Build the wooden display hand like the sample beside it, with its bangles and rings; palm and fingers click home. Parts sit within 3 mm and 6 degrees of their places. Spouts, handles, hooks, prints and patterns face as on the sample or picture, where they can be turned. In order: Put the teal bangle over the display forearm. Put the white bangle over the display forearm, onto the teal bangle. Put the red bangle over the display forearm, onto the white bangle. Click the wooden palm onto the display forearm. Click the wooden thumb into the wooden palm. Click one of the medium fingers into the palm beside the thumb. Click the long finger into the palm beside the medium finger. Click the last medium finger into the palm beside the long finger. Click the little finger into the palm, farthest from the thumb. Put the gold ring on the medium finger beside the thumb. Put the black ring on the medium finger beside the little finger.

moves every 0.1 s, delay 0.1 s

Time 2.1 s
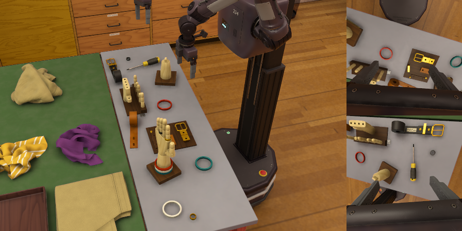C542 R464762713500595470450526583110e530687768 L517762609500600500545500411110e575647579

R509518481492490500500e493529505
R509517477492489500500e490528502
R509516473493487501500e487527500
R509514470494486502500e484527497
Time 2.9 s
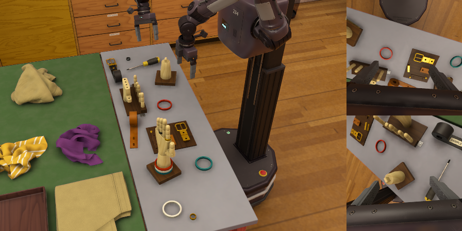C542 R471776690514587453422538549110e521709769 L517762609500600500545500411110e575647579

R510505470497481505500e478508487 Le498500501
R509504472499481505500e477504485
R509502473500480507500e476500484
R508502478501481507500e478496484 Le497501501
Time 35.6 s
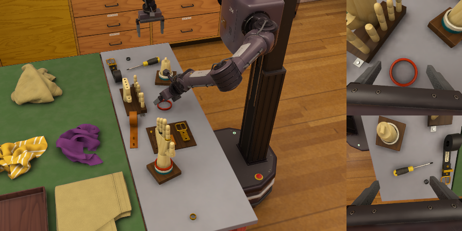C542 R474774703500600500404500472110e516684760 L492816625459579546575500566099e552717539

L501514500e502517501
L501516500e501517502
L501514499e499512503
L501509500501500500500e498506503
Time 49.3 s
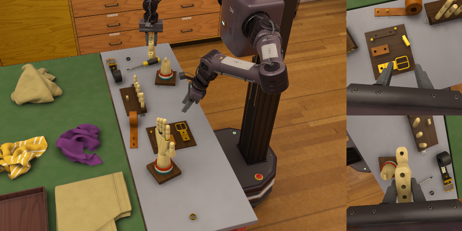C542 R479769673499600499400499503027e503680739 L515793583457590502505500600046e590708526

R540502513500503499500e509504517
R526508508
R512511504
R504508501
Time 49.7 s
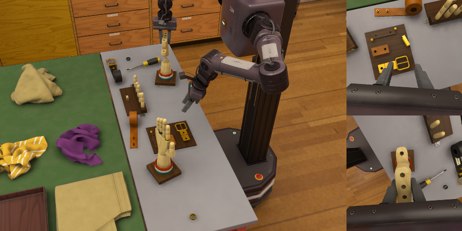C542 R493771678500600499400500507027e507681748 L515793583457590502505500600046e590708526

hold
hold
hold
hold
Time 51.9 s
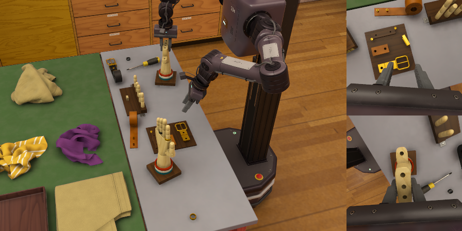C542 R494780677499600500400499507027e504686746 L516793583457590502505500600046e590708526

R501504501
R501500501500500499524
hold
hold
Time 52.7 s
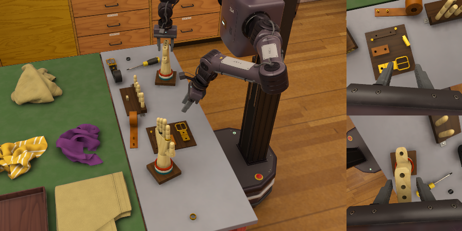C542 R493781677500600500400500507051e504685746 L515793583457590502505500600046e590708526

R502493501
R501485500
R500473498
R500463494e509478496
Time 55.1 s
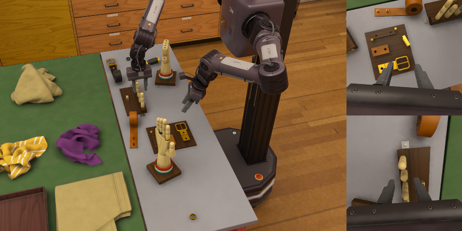C542 R464805626500600500404500472041e494698686 L515793583457590502505500600046e590708526

hold
hold
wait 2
R500499502
hold
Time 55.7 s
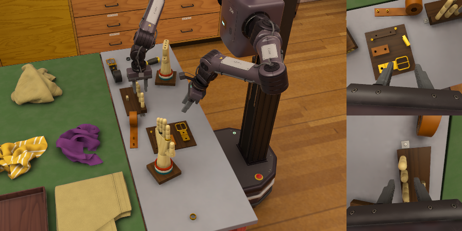C542 R464805626500600500404500472041e494699686 L515793583457590502505500600046e590708526

R500499501
R500499501
hold
hold
R501505501
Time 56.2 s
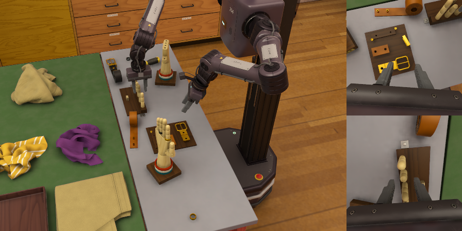C542 R464805626500600500404500472041e494699686 L515793583457590502505500600046e590708526

R502511501
R502519501500499499500
R501523500e499524494
R501519500e499521496
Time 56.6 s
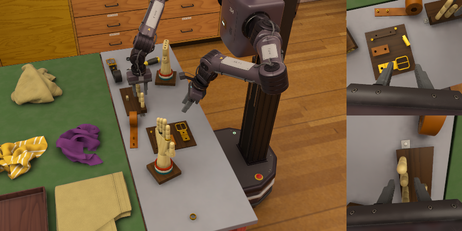C542 R464812626501600500404501471041e494702685 L515793583457590502505500600046e590708526

R501512501e500512496
R501505501e501508497
Re500503498
hold
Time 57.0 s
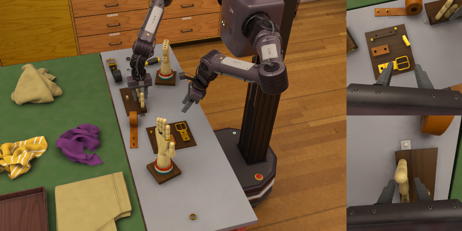C542 R464817626501600500404501471041e493709684 L515793583457590502505500600046e590708526

R501499501500500500460
hold
hold
hold
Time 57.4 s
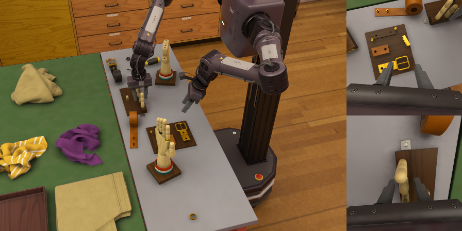C542 R464817626501600500404501471041e493708684 L515793583457590502505500600046e590708526

hold
hold
hold
hold
R501493501
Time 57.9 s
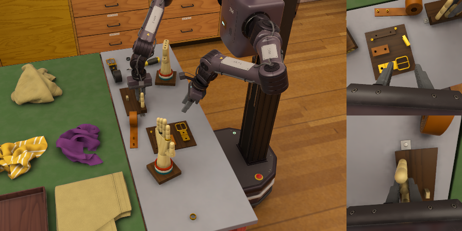C542 R464817626501600500404501471018e493708684 L515793583457590502505500600046e590708526

R501486501
R501479502
R502473502
R504465506500502500500
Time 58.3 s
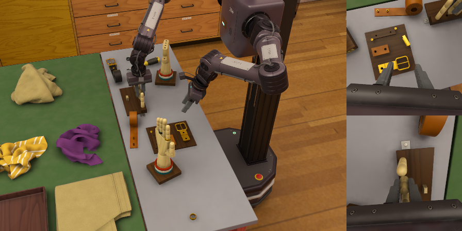C542 R464810626501600500404500471018e493705685 L515793583457590502505500600046e590708526

R507459510500503500500
R513456517500506500500
R518457522500509500500e501473529
R521460527500510500500e503474531
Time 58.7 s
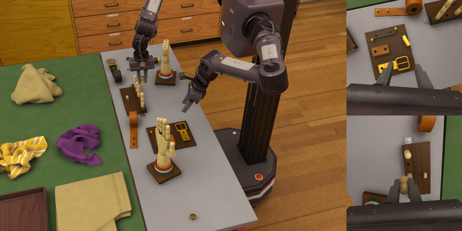C542 R468792631500600500402500479018e492694694 L515793583457590502505500600046e590708526

R524463530501510500500
R525466531500510500500
R526467532500510499500e510479535
R527468533501510499500e515475533
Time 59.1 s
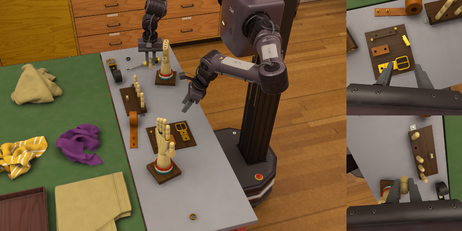C542 R478776644499600499400499494018e494684711 L515793583457590502505500600046e590708526

R527469533501510500500e518475532
R525472531500507499500e520477531
R523477528500505499500e518485528
R517488521e510495520
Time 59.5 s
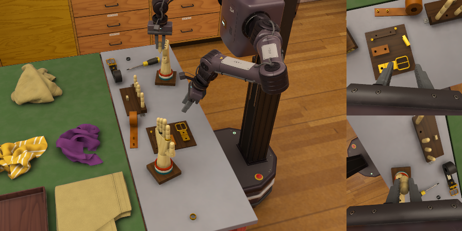C542 R489762657499600499400499506018e502673727 L515793583457590502505500600046e590708526

R510497513e504500510
R504501506
hold
hold
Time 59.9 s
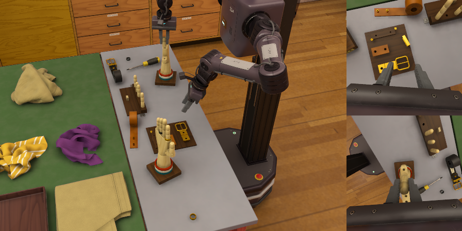C542 R492761662499600500400499507018e505672733 L515793583457590502505500600046e590708526

R502499501
hold
R501500500
R501502500500500499500
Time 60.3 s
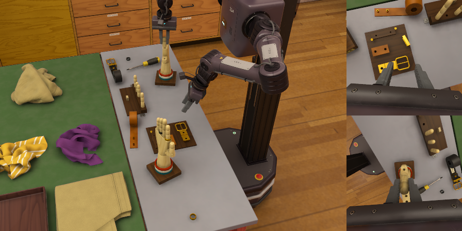C542 R493761662499600500400499507018e505672733 L515793583457590502505500600046e590708526

R501505500
R501510500
R501517501
R501523502
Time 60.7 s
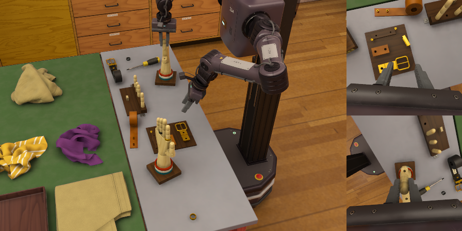C542 R493764662500600500400500507018e504673732 L515793583457590502505500600046e590708526

R501524501
R501521501
R500517501
R501514501e496504496
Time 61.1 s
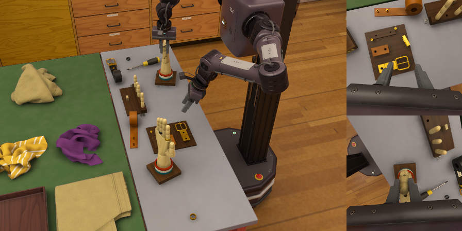C542 R493775662501600500400500507018e501678731 L515793583457590502505500600046e590708526

R501513501
R501513501
R501511501
R501513502
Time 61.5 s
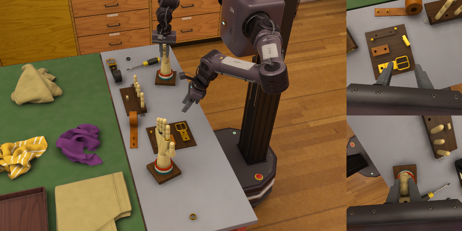C542 R492779662500600500400500507018e499679729 L515793583457590502505500600046e590708526

R501514502
hold
hold
hold
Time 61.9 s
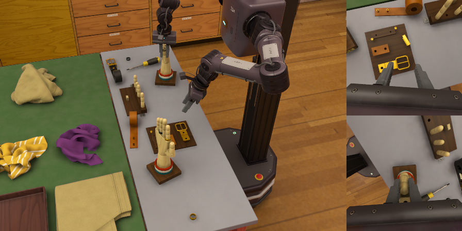C542 R492779661500600500400500507018e499680729 L516793583457590502505500600046e590708526

R501510504
R501507504
R501503503
R501500503500500500519
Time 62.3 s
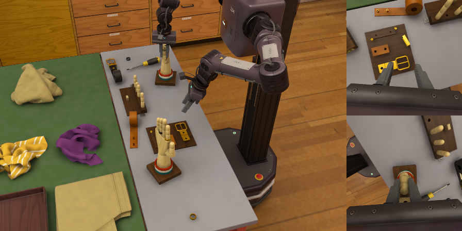C542 R492779661500600500400500507018e499680729 L515793583457590502505500600046e590708526

R501499502
hold
hold
R502499501
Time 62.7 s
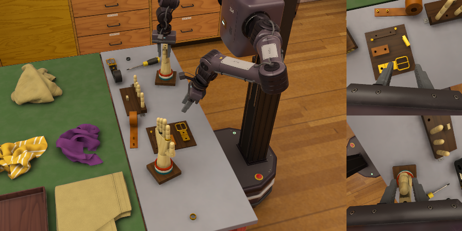C542 R492779662500600499400500507037e499680730 L515793583457590502505500600046e590708526

hold
R501498501
R501493501
R500486501
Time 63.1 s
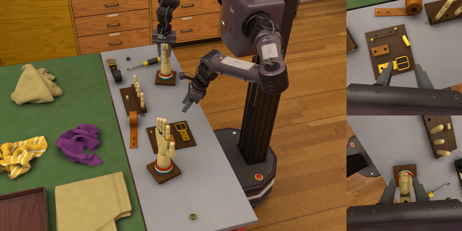C542 R493778662500600500400500507037e499680730 L515793583457590502505500600046e590708526

R499474500500499500500e508487502
R497464497500498500500e510482499
R490464487500496500500e506483489
R481472479500493500500e501487477
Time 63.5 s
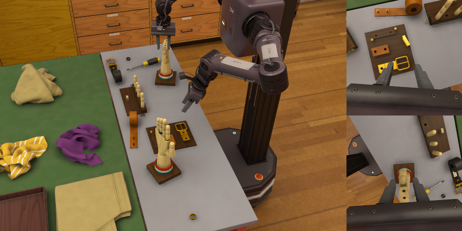C542 R491766660500600500400500505037e503674731 L515793583457590502505500600046e590708526

R473493473500492500500e494496468
R467514473500491500503e488506463
R462525484500491500500e487512469
R460527497500492500500
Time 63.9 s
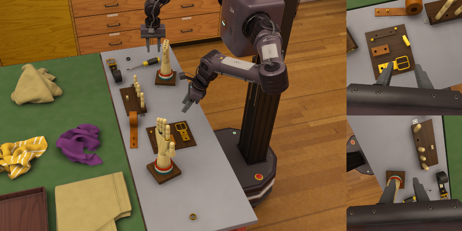C542 R478765648501600500400501492037e501672718 L515793583457590502505500600046e590708526

R461528510499492501500
R464530518499491501500
R471537518500491501500e488526499
R480543514500492501500e487531499
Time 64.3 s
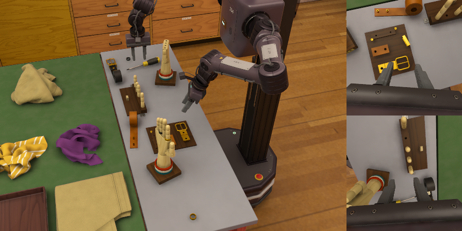C542 R461778652500600500402500479040e497679713 L515793583457590502505500600046e590708526

R488544509500495500500e488534499
R494540505500497500500e490532497
R498529503e494521496
R500517502
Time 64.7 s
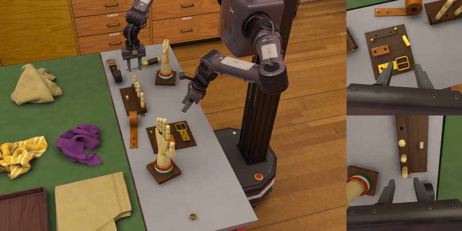C542 R456797655501600500404501472040e491693712 L515793583457590502505500600046e590708526

R501508501
R501502501
hold
hold
R501504501499500501500
